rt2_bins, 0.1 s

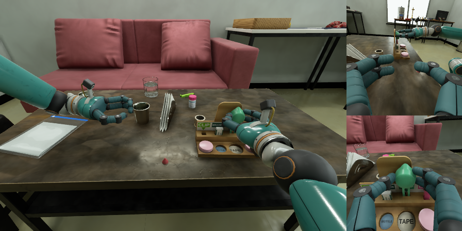R 581 -76 107, 96 23 -18, 24 -97 2, 32, tips 0 -24 145, 12 23 146, -12 28 146. L 512 236 118, 11 -99 -6, -99 -11 4, 34, tips 0 26 130, 12 -25 131, -12 -25 130. Base. Head 14 32. Camera 172 21 340, 83 20 -52, 24 -97 0

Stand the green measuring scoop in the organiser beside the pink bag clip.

0 128 128 124 128 128 128 221 128 128 128 128 128 128 128 128 128 128 128 128 128 128 128 185 128 128 128 128 128 128 128 128 128 128 128 128 128 128
